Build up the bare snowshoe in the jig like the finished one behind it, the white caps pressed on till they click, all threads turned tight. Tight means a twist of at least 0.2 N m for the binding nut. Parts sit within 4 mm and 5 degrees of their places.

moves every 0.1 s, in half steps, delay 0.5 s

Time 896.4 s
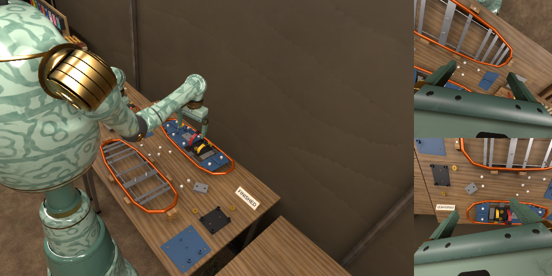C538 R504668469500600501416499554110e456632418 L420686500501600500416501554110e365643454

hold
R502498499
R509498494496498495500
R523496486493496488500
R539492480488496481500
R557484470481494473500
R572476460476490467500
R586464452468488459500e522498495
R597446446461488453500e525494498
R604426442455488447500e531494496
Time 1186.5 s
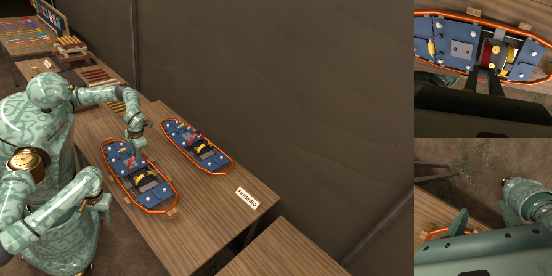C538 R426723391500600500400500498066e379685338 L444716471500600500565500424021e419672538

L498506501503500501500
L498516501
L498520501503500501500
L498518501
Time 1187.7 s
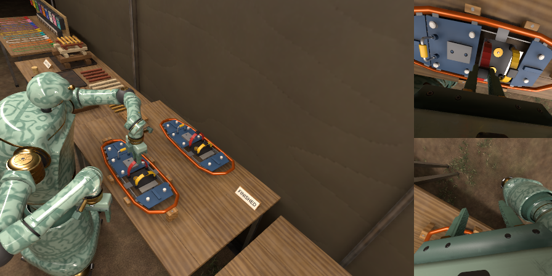C538 R425723391500600500400500498066e379685338 L444723471499600501565502424021e420676538

L500504500500500500540
L498498501500500500513
hold
hold
L497488503
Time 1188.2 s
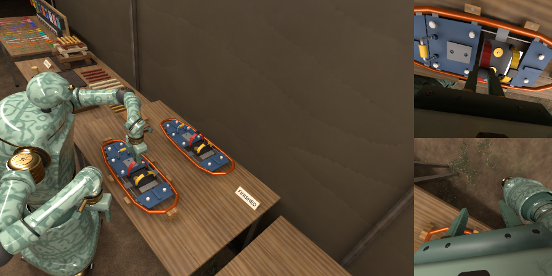C538 R425723391500600500400500498066e379685338 L444723471499600502565502424041e420676538

L496470510
L488454524
L479448543
L468456565
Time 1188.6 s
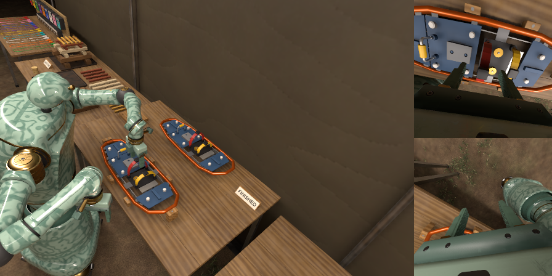C538 R425723391500600500400500498066e379685338 L444723471499600502565502424070e420676538

L459472586498500501500
L454482599
L453486601
L451486602e456496598
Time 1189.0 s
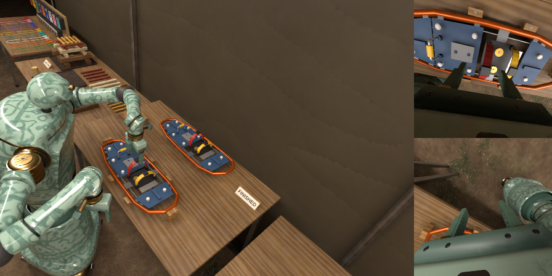C538 R425723391500600500400500498066e379685338 L443717474499600502565502424070e418670543

L450486600e449500597
L457488591500500500500
L467492572
L477494544
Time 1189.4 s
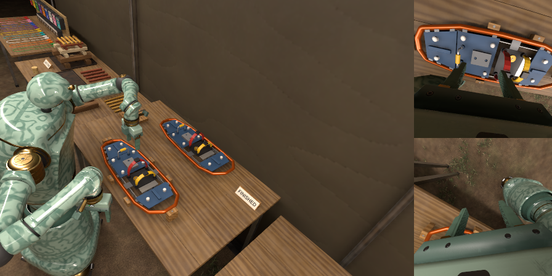C538 R425723391500600500400500498066e379685338 L434711492500600500565500424070e411667563

hold
L497498503
hold
L498500501
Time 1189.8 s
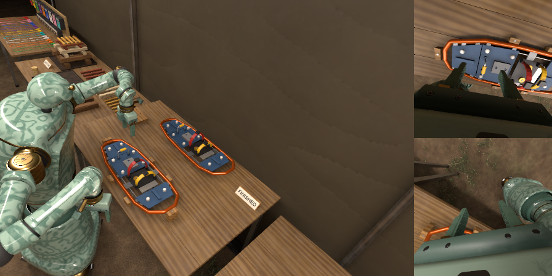C538 R425722391500600500400500498066e379685338 L425709512501600500565499424070e401667581

hold
hold
hold
hold
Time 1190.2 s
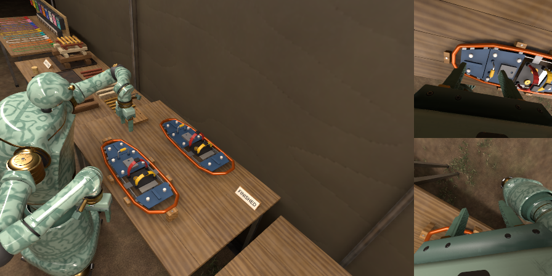C538 R425723391500600500400500498066e379685338 L423708516500600500565500424070e399667583

hold
hold
hold
hold
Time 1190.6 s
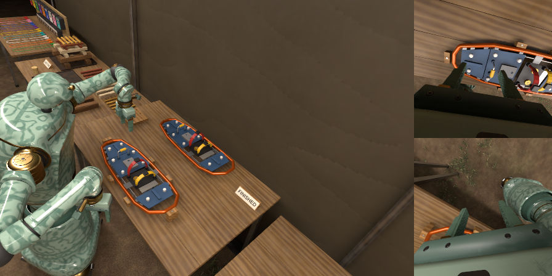C538 R425723391500600500400500498066e379685338 L423708516500600500565500424070e399667583

hold
hold
hold
hold
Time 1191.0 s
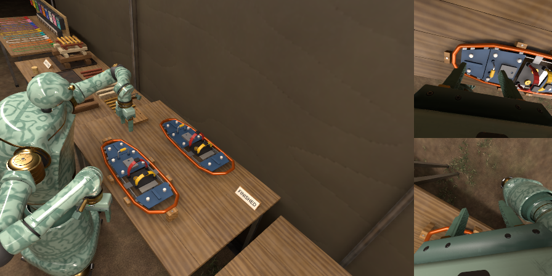C538 R425723391500600500400500498066e379685338 L423708516500600500565500424070e399667583

done
